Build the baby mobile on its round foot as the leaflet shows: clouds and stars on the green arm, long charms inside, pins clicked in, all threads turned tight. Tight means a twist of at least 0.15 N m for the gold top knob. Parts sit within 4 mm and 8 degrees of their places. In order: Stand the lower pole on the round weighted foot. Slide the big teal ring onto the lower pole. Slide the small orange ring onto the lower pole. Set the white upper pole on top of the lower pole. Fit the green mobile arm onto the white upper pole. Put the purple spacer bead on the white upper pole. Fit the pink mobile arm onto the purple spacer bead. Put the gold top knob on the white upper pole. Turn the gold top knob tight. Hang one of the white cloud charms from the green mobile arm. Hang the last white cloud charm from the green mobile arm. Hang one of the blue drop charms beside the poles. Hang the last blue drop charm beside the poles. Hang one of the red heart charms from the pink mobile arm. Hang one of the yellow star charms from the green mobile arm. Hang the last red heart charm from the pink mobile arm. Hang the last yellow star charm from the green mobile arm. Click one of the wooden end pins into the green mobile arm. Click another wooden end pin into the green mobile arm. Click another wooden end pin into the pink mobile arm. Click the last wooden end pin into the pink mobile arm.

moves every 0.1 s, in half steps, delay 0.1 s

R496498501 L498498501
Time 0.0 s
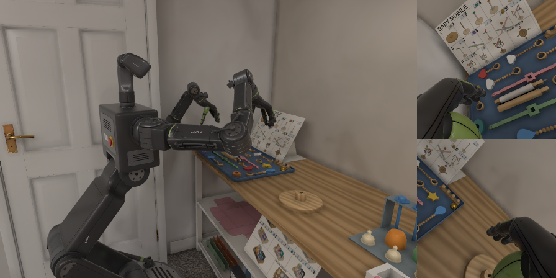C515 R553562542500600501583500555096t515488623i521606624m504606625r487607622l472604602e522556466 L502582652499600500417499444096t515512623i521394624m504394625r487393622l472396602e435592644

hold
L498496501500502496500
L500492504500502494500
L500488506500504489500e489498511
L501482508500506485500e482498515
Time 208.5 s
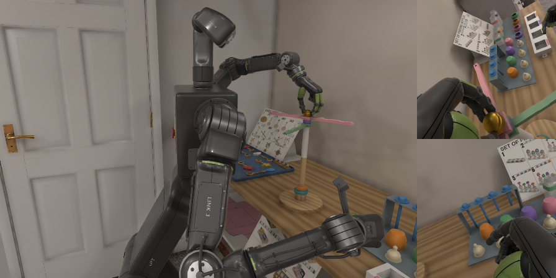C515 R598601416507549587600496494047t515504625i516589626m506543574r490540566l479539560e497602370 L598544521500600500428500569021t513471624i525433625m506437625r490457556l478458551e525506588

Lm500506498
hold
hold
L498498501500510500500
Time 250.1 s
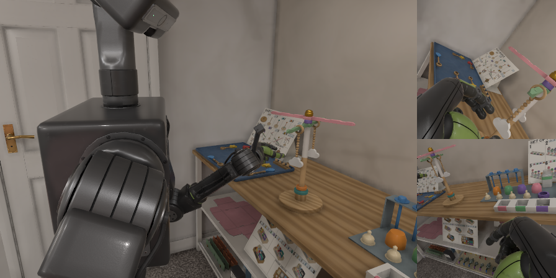C515 R535596326466559573587491548047t515504625i516589626m506543574r490540566l479539560e460593268 L559575482588531537536510407031t515476624i523431625m506431625r490460566l478461560e468609457

L488526530507538555500e465462580
L485528532509540555500e462454584
L483526533510542554500
L483526534512544551500
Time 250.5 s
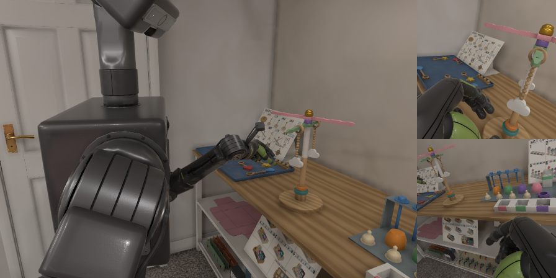C515 R535596326466559573587491548047t515504625i516589626m506543574r490540566l479539560e460593268 L556583488575565516501523403031t515476624i523431625m506430625r490460566l478461560e460601474

L487524537511546549500
R500498500 L487524539510548548500
L489524539510548543500
L493522531509542535500
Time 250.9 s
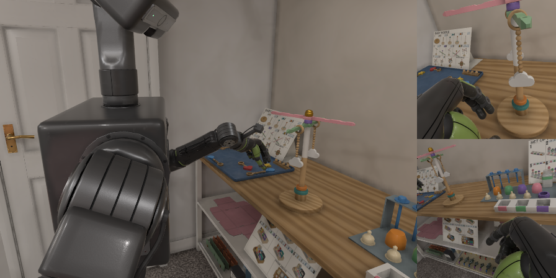C515 R535596326466559573587491548047t515504625i516589626m506543574r490540566l479539560e461593268 L552590496548588501459523412031t515476624i523431625m506430625r490460566l478461560e452587490

L494516524506534528500
L496508512503518514500
L499500503501506504500
hold
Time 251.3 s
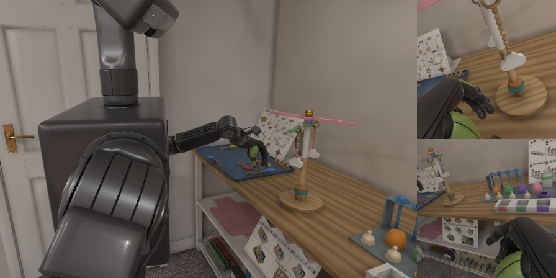C515 R535596326466560573587491548047t515504625i516589626m506543574r490540566l479539560e461593268 L550594501529596496434517426031t515476624i523431625m506430625r490460566l478461560e449577497

hold
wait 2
L502500499
hold
L501500497
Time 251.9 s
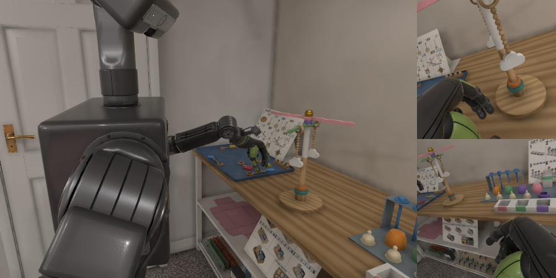C515 R535596326466560573587491548047t515504625i516589626m506543574r490540566l479539560e461593268 L551594501528596496434517427031t515476624i523431625m506430625r490460566l478461560e449577497

hold
hold
hold
B501502502
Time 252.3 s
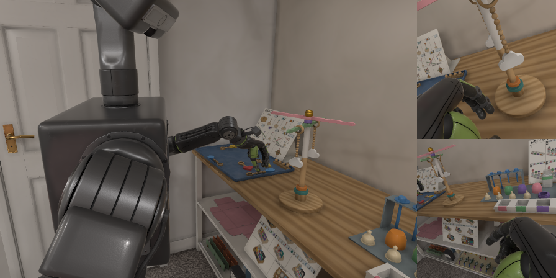C515 R535596326466560573587491548047t515504625i516589626m506543574r490540566l479539560e461593268 L551594501528596496434517427031t515476624i523431625m506430625r490460566l478461560e449577497

B506508508
B512517517
R503498507498500501500 B518526526
R504498511 L504506511 B523534534
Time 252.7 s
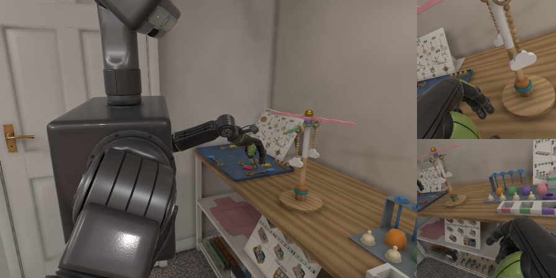C515 R539596333463559572585491551047t515504625i516589626m506543574r490540566l479539560e465593272 L548593508529596498437517424031t515476624i523431625m506430625r490460566l478461560e448577501

B527541540
B531546546
B534551550
B535554554
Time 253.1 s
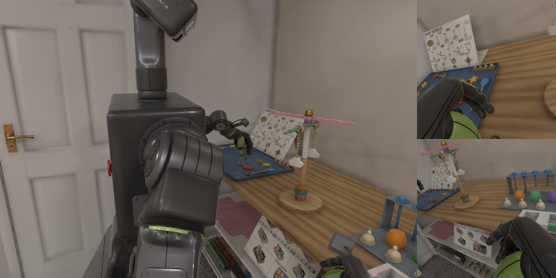C515 R553596366454560566578492562047t515504625i516589626m506543574r490540566l479539560e486593293 L540594541529596501447517417031t515476624i523431625m506430625r490460566l478461560e441577518

B536556555
B536556556
B535554553
B534551551
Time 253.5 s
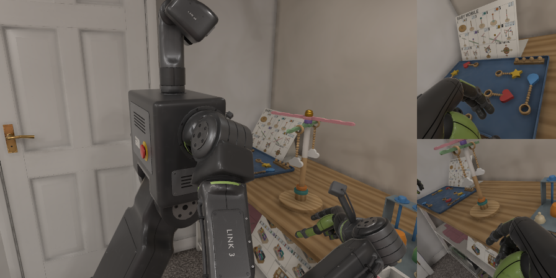C515 R564596409444560557567492574047t515504625i516589626m506543574r490540566l479539560e510593325 L522594579528596506462517409031t515476624i523431625m506430625r490460566l478461560e429577540

B531547546
B528542542
B523534534
B518526526
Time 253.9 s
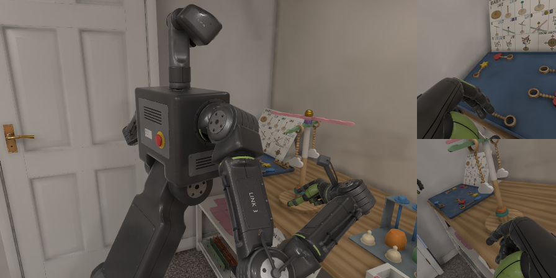C515 R568596446437560549556492583047t515504625i516589626m506543574r490540566l479539560e526593357 L503594609527596509474516405031t515476624i523431625m506430625r490460566l478461560e415577557

B512518518
B506509510
hold
hold
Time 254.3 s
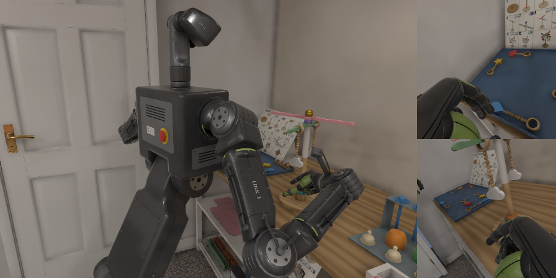C515 R568596458434560546552492585047t515504625i516589626m506543574r490540566l479539560e531593370 L495594618527596510479516404031t515476624i523431625m506430625r490460566l478461560e408577564

hold
hold
hold
hold
